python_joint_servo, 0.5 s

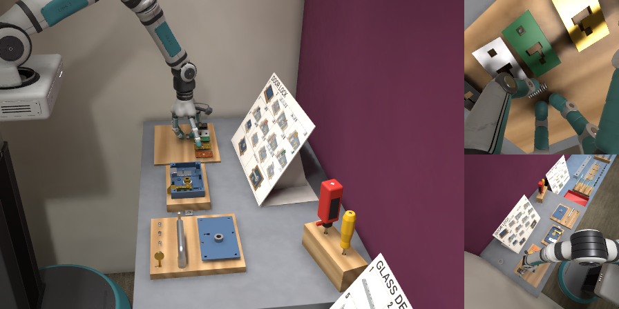R joints -27 60 91 0 29 -153, 556 253 847, 0 0 -100, -100 0 0, 21, tips 0 -18 146, 112 -37 129, 11 15 146, -11 15 147, -113 -36 129. Torso joints 826. Base. Camera 452 -1350 1713, 15 85 -51, 99 -16 2
arm.servo_j([-0.470, 1.049, 1.592, -0.001, 0.497, -2.669])
arm.gripper.move(0.021)
arm.move_thumb(0.000, -0.018, 0.146)
arm.move_index(0.112, -0.037, 0.129)
arm.move_middle(0.011, 0.015, 0.146)
arm.move_ring(-0.011, 0.015, 0.147)
arm.move_little(-0.113, -0.036, 0.129)
torso.move(0.826)
base.move(0.000, 0.000, 0.000)

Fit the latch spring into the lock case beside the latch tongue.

arm.servo_j([-0.479, 1.044, 1.620, -0.001, 0.474, -2.661])
arm.move_thumb(0.000, -0.019, 0.146)
